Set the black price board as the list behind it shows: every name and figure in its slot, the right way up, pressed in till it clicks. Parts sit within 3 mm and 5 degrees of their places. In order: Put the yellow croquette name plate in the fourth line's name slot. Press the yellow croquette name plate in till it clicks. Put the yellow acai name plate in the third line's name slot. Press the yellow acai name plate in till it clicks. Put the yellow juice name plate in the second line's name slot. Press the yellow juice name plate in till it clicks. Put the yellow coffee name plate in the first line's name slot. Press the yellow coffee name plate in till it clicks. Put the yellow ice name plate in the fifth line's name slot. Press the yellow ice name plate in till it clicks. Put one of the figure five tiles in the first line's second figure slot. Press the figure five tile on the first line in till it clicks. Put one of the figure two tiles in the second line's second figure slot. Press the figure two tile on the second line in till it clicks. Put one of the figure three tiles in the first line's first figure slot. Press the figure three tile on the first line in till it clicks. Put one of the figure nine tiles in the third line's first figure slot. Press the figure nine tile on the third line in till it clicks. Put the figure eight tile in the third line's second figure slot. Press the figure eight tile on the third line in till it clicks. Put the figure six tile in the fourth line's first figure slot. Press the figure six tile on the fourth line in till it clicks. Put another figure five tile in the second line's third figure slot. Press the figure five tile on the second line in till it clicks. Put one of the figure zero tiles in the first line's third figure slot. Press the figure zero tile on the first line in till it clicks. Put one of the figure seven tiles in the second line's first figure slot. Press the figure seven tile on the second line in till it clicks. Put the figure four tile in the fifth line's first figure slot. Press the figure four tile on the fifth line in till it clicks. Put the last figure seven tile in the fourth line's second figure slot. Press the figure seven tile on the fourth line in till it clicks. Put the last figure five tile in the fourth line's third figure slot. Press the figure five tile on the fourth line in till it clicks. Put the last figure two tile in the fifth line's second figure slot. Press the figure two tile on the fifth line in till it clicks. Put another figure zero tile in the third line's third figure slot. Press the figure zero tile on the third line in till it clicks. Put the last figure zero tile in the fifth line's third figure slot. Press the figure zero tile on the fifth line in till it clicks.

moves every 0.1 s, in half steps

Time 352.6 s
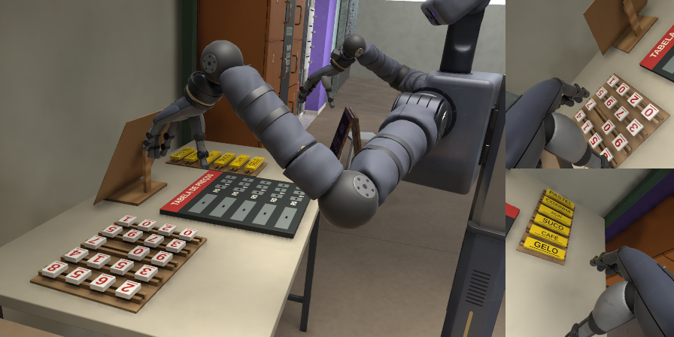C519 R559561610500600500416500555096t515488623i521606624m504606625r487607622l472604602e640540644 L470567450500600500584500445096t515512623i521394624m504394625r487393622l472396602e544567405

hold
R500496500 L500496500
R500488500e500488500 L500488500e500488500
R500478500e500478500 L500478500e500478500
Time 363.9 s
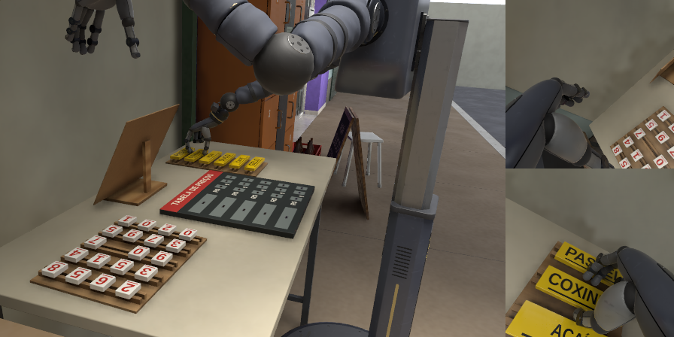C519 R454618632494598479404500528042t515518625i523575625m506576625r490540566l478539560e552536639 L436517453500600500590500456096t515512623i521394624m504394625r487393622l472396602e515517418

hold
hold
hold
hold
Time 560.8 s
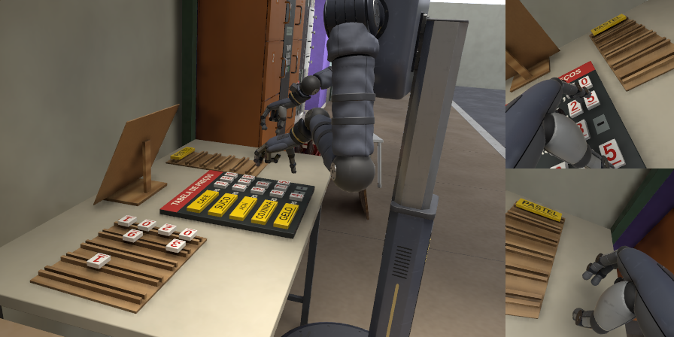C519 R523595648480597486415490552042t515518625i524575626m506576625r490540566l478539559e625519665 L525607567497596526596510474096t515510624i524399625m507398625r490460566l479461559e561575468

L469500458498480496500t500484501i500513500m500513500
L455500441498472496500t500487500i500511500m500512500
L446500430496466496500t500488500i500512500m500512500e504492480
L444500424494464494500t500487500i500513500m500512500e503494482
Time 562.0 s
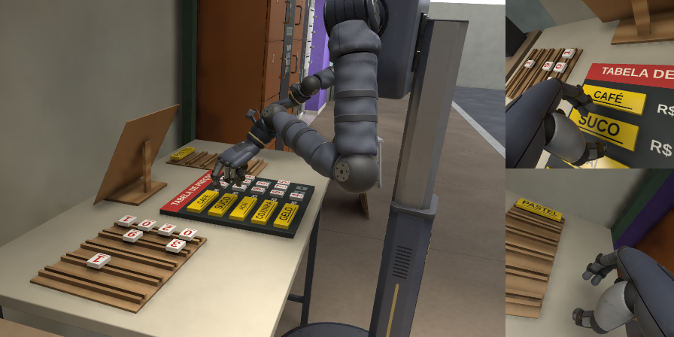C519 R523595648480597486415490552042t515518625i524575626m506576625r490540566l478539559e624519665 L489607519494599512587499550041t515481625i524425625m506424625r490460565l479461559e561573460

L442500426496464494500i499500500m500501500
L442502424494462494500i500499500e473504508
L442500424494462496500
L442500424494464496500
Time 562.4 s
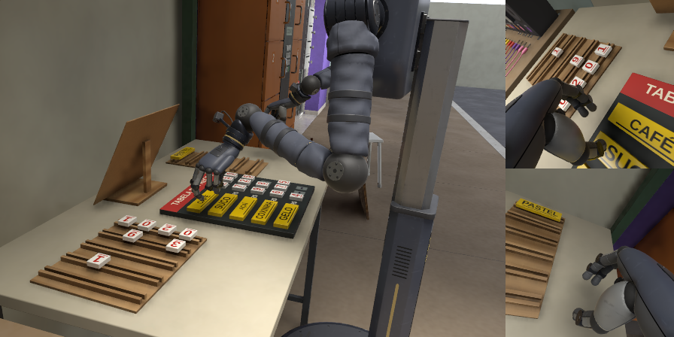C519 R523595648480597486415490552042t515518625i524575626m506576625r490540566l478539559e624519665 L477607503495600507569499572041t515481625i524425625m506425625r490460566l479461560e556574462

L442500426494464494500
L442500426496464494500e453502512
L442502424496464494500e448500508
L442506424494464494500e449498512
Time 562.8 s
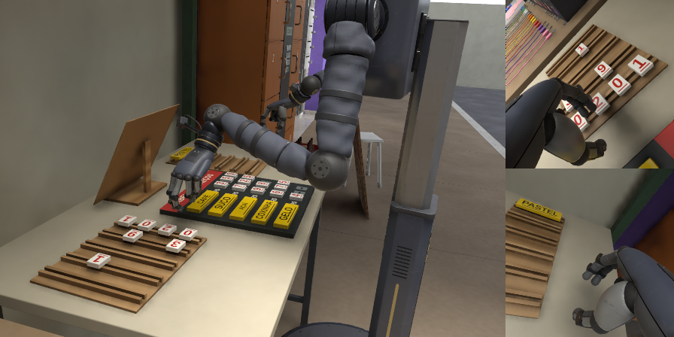C519 R523595648480597486415490552042t515518625i524575626m506576625r490540566l478539559e624519665 L464608486498600503547498588041t515481624i524425625m506425625r490460566l479461560e546574465

L444512428494466496500e451496514
L460526449496474498500e467496509
L480536471498486498500
L493526488
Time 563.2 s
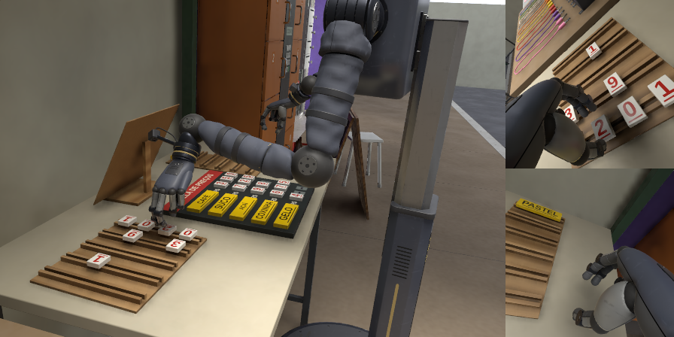C519 R523595648480597486415490552042t515518625i524575626m506576625r490540566l478539559e624519665 L457614476501600500532500595041t515481624i524424625m506425625r490460566l479461560e539574467

L498508498500498500500
hold
hold
L502518498
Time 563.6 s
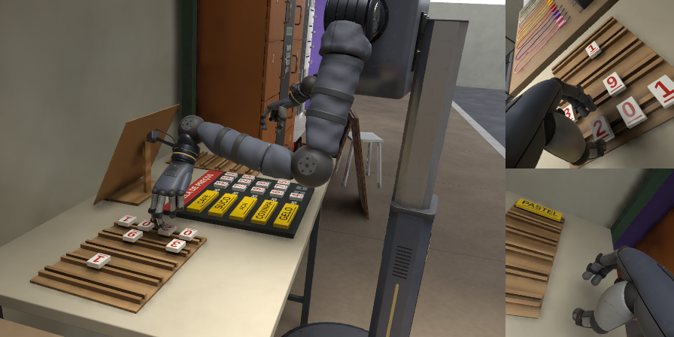C519 R523595648480597486415490552042t515518625i524575626m506576625r490540566l478539559e624519665 L456614476500600500532500595041t515481624i524424625m506425625r490460566l479461560e538574467

L502532498
L502532498
L502522500
hold
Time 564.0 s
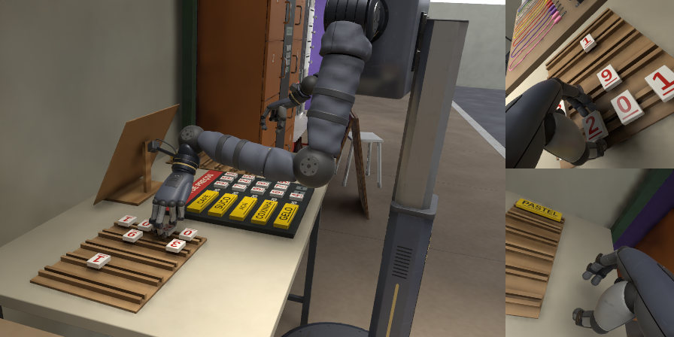C519 R523595648480597486415490552042t515518625i524575626m506576625r490540566l478539559e624519665 L457621476500600500532500595041t515481624i524424625m506425625r490460566l479461560e539574468

L500502500
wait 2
Lt500496500i500504500m500504500
Lt500495500i500505500m500505500
Lt500495500i500505500m500505500
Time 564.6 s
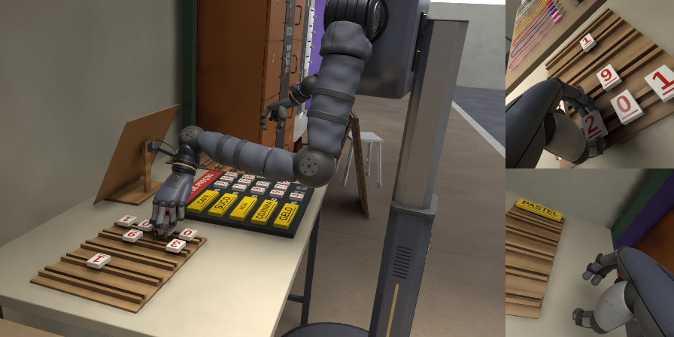C519 R523595648480597486415490552042t515518625i524575626m506576625r490540566l478539559e624519665 L457621476500600500532500595036t515479625i524428625m506428625r490460566l479461560e540574468

Lt499500500i500505500m499500500
Lt500496499i500501499m500501499r500500499l500500499
Lt500491498i500503499m500503499r500500497l500500498
L500496500t501486497i499504499m500505498l501500497
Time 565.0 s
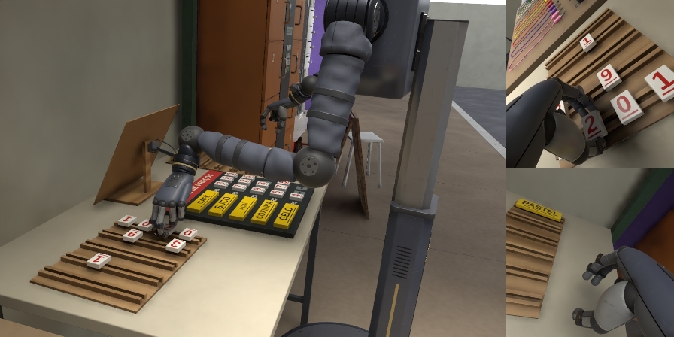C519 R523595648480597486415490552042t515518625i524575626m506576625r490540566l478539559e624519665 L457621476500600500532500595034t515478624i524429625m506428625r490460565l479461558e539574468

L500472500t501488498r500500497
L504448504i499506499m500506499r500500497l501499497
L522442520500510500500m500506499r500500497
L543450537500522500500r500500497l500500498
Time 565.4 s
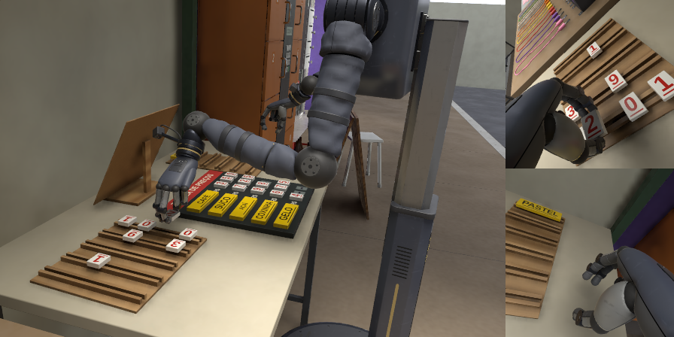C519 R523595648480597486415490552042t515518625i524575626m506576625r490540566l478539559e624519665 L460610479500600500537500593034t515477624i524429625m506429625r490460561l479460555e540574467

L560468550500530500500r500500497l500500498e544500475
L571486559500536500500e550498474
L573498563500536500500r500499497l500499498e552498478
L571502563500536500500
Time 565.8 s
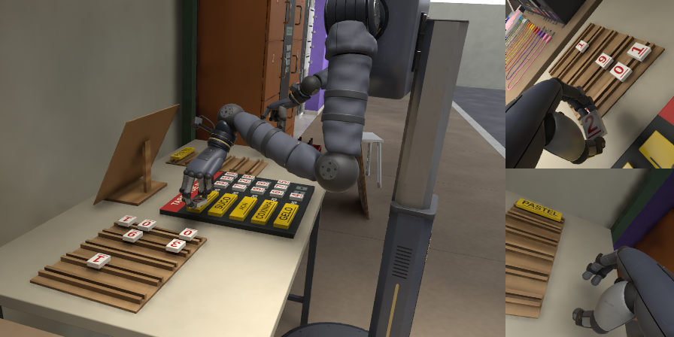C519 R523595648480597486415490552042t515518625i524575626m506576625r490540566l478539559e624519665 L475607492500600500559500580034t515477624i524429625m506429625r490460558l479460553e551574462

L571504563500536500500
L573502565500536500500r499499499l500499499
L573502565500538498500e535492481
L571502563502538498500e529490482
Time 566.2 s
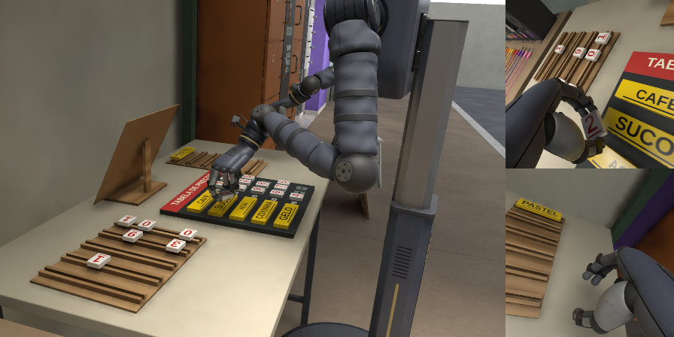C519 R523595648480597486415490552042t515518625i524575626m506576625r490540566l478539559e624519665 L491608506500600499580500560034t515477624i524429625m506429625r490459557l478458552e560573459

L571502561502536500500t502489498r500498499e527492486
L571502561500536500500e523494490
L571504563500536500500e519494492
L573502563502536498500e518494497
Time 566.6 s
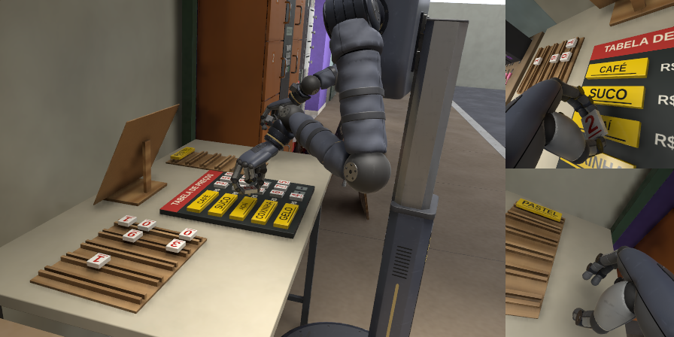C519 R523595648480597486415490552042t515518625i524575626m506576625r490540566l478539559e624519665 L507608519500600499593501536034t516478624i524429625m506429625r490457556l478458551e565571456

L573502563502536498500e516498501
L571502563500536500500e512500505
L571504563500536500500e511500507
L571504563502536500500e511502509
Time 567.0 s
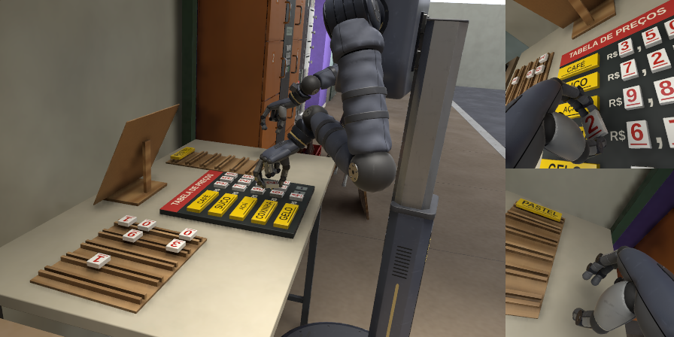C519 R523595648480597486415490552042t515518625i524575626m506576625r490540566l478539559e624519665 L523609533500600500600501510034t516478624i524429625m506429625r490457556l478458551e568571458

L573502563502536498500e509504513
L573502563500538498500
L571506563500538500500
L567512559502534500500
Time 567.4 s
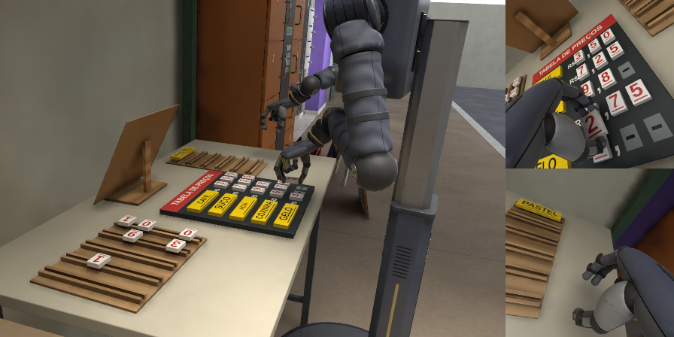C519 R523595648480597486415490552042t515518625i524575626m506576625r490540566l478539559e624519665 L539610547499600500598500481034t516478624i524429625m506429625r490457556l478458551e571572462

L547526541502524498500
L526536522500514498500
L511524509t500489498l500500499
L502508502
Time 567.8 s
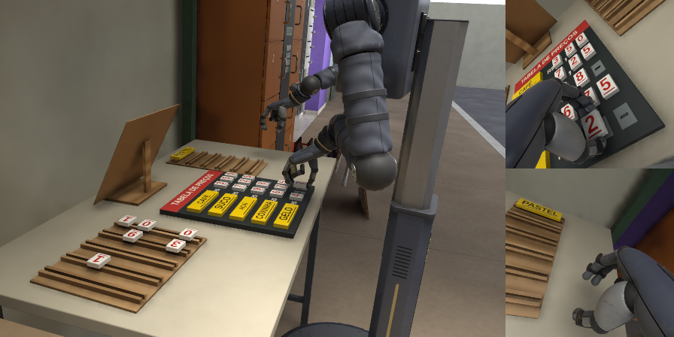C519 R523595648480597486415490552042t515518625i524575626m506576625r490540566l478539559e624519665 L544615552500600500596500472034t516478624i524429625m506429625r490457556l478458551e571572464

hold
hold
L500506500500502500500e490502497
L500510500
L500512500500502500500
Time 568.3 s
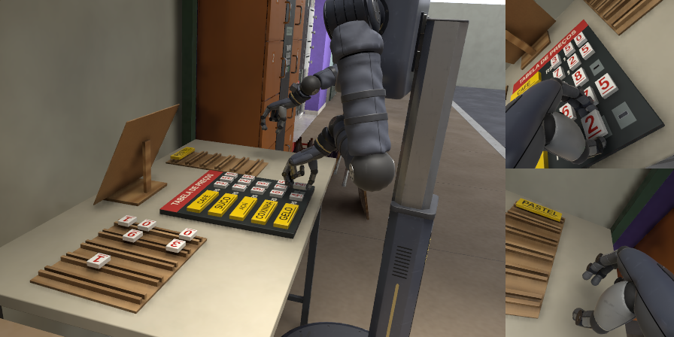C519 R523595648480597486415490552042t515518625i524575626m506576625r490540566l478539559e624519665 L544616552500600500596500472034t516478624i524429625m506429625r490457556l478458551e570573463

L500514500
L500512500
L500510500
hold
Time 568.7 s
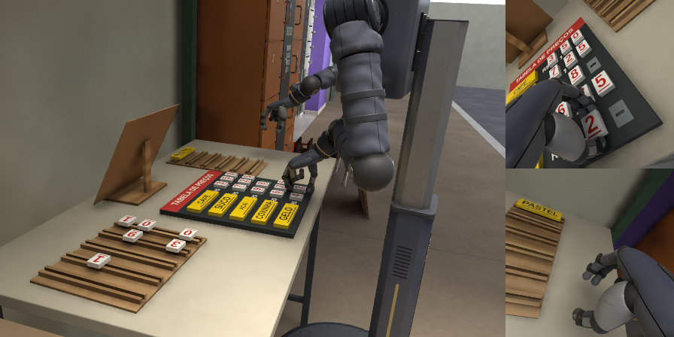C519 R523595648480597486415490552042t515518625i524575626m506576625r490540566l478539559e624519665 L544619552500600500596500471034t516478624i524429625m506429625r490457556l478458551e570573463

hold
hold
Lt500494499i500503500m500503499
Lt500499500i500500501m500501500
Lt500502500i500498500m500498500
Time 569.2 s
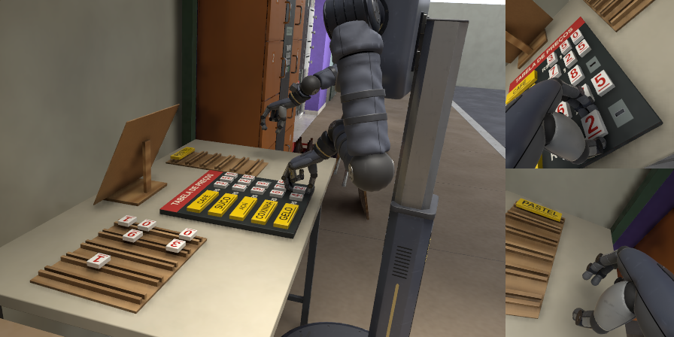C519 R523595648480597486415490552042t515518625i524575626m506576625r490540566l478539559e624519665 L544619552500600500596500471035t516478625i524428626m506429625r490457556l478458551e570573463

Lt500503500i500497500m500497500
Lt500503500i500497499m500497500
hold
Lm500498500
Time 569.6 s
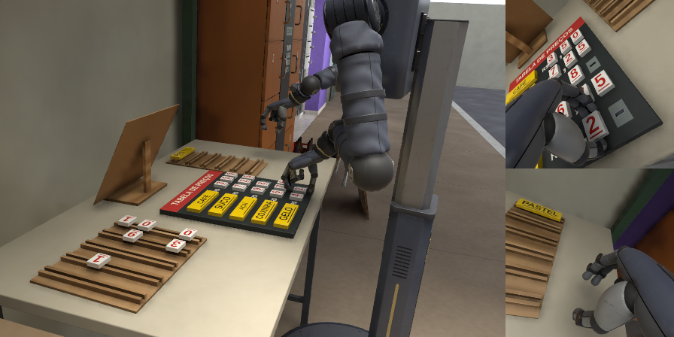C519 R523595648480597486415490552042t515518625i524575626m506576625r490540566l478539559e624519665 L544619552500600500596500471041t516482625i524425625m506426625r490457556l478458551e570573463

Lm500497500
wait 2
L500490500
L500474498
L488472503502500506500r500502502l500501502
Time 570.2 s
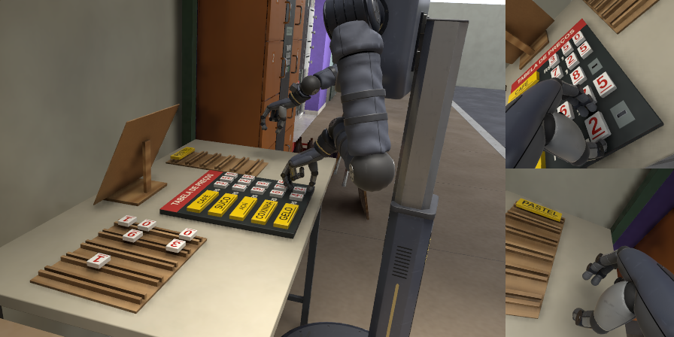C519 R523595648480597486415490552042t515518625i524575626m506576625r490540566l478539559e624519665 L544617552500600500596500471042t516482625i524425625m506424625r490457556l478458551e570573463

L465482511505498516500m500501500r500501504l500501503
L459500511505498518500r500503505l501502506
L476518506503498510500r500501506l501500504
L494526500t499500500r500500504l500500502e488502499
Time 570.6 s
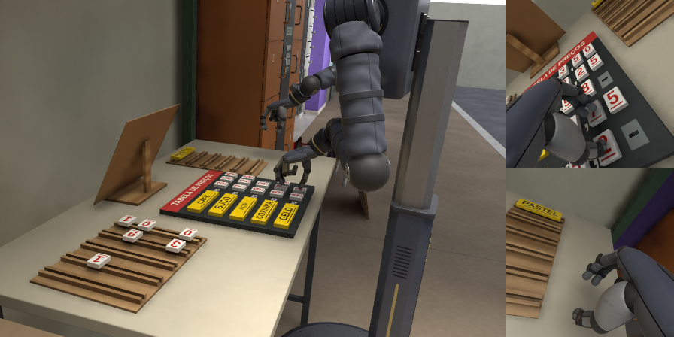C519 R523595648480597486415490552042t515518625i524575626m506576625r490540566l478539559e624519665 L537616554490599503596510473043t515482625i524425625m506425625r490460561l478460556e568573464

L502532498r500499503l500500502
L500536496t501499500r500500502
L498536494
Lt503502501r500501501l501500501
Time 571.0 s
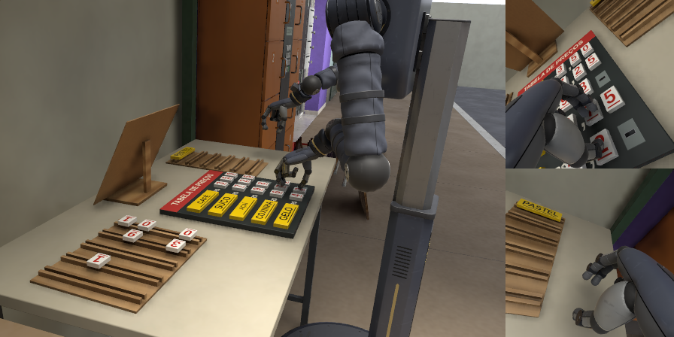C519 R524595647480597486415490552042t515518625i524575626m506576625r490540566l478539559e624519665 L538616554492600504596509473040t513480623i524425625m506425625r490459565l478460558e567573464

Lt504502502
Lt504503502
L496518494t505503503l500501501
L496492494
